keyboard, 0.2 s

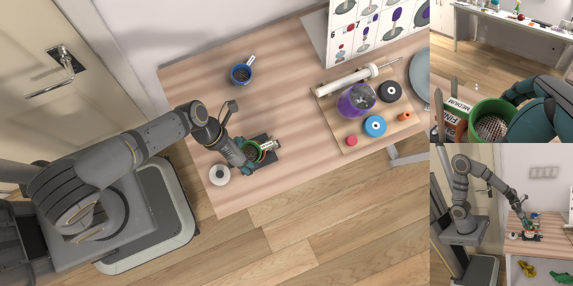R 92 916 126, 49 85 19, 38 -2 -92, 55, tips 12 5 105, 18 73 105, 3 73 105. Base. Camera 1819, 0 99 16, 100 0 0

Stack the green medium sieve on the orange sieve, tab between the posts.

> d7 f3 w3 x15 thumb 1 -1 0 index 0 1 0
